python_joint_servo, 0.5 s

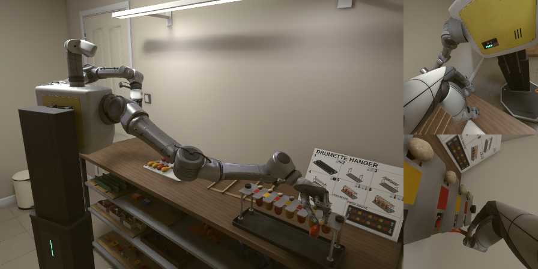R joints -24 62 34 55 10 -57 15, 48 -1050 177, -66 -33 -67, 44 -90 0, 6, tips 16 35 135, 17 66 136, 7 49 68, -11 47 60. L joints 97 40 -65 121 132 -65 -45, 373 -67 388, 0 0 -100, 79 61 0, 35, tips 14 -25 134, 25 -77 136, 7 -76 135, -11 -44 71. Torso joints 874. Base. Camera -832 -964 691, 89 36 -27, 38 -92 2
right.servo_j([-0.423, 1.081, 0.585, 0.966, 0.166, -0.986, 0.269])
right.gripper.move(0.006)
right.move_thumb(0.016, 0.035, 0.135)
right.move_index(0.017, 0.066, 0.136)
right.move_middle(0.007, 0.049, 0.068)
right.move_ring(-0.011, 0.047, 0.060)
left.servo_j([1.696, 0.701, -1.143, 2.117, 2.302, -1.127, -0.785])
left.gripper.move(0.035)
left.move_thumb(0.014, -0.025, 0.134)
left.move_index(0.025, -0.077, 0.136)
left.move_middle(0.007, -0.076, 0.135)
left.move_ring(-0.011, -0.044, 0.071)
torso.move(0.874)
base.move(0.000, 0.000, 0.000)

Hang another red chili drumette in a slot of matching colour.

right.servo_j([-0.305, 1.119, 0.504, 0.856, 0.157, -0.968, 0.268])
right.gripper.move(0.000)
right.move_thumb(0.016, 0.046, 0.132)
right.move_index(0.018, 0.056, 0.133)
left.servo_j([1.696, 0.702, -1.142, 2.119, 2.303, -1.126, -0.785])
left.move_ring(-0.011, -0.043, 0.070)
